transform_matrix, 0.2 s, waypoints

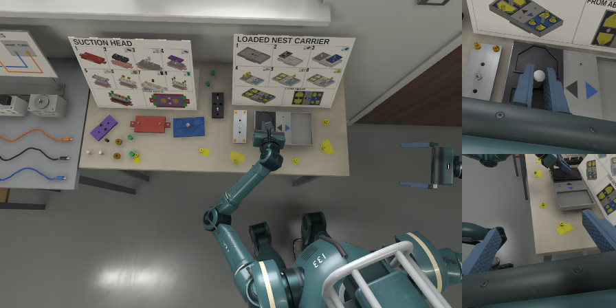R 333 -295 245, 30 85 -44, 95 -24 19, 110. L 595 70 82, 77 -18 -62, -28 -96 -7, 15. Base. Camera 291 276 1095, 21 -4 -98, -20 -98 0
right matrix: -0.056 0.952 0.301 0.333 0.472 -0.240 0.848 -0.295 0.880 0.190 -0.436 0.245; gripper: 0.110
left matrix: 0.576 -0.284 0.766 0.595 -0.225 -0.957 -0.185 0.070 0.786 -0.066 -0.615 0.082; gripper: 0.015
base: 0.000 0.000 0.000

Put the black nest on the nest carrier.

right matrix: -0.057 0.952 0.301 0.333 0.473 -0.240 0.848 -0.295 0.880 0.190 -0.436 0.246
left matrix: 0.576 -0.283 0.767 0.596 -0.225 -0.957 -0.185 0.069 0.786 -0.066 -0.614 0.079; gripper: 0.000
